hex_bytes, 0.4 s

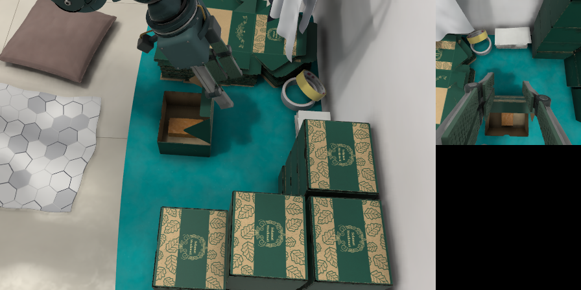R 38 726 508, 43 90 -2, -6 0 -100, 61. Camera 930, 3 89 45, 100 -3 0

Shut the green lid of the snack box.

4CD803860800800800A14
